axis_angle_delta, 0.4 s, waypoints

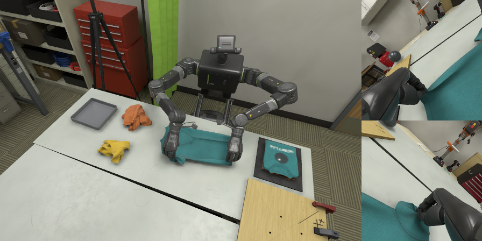R 753 -147 57, 9 0 -100, 100 0 9, 0, tips 14 41 125, 20 52 126, 4 52 125, -13 47 122, -28 49 110. L 689 149 50, 21 0 -98, -98 0 -21, 0, tips 12 -47 123, 21 -49 125, 4 -51 127, -13 -47 122, -28 -49 110. Base. Camera 1369 29 1026, -67 -15 -73, -25 97 2

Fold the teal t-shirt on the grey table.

right position: -2.7 -0.1 2.6; rotation: -0.04 -1.00 0.01 4.4; thumb: 0.5 3.2 -1.6; index: -0.1 -1.9 -0.9; middle: 0.1 -0.9 -0.5; ring: 0.0 0.0 0.0; little: 0.0 0.0 0.0
left position: 0.0 0.0 0.0; rotation: 0.98 -0.20 0.01 0.1; thumb: 0.6 -2.6 -1.4; index: -0.2 1.7 -0.8; middle: 0.0 1.0 -0.6; ring: 0.0 -0.1 0.0; little: 0.0 0.0 0.0
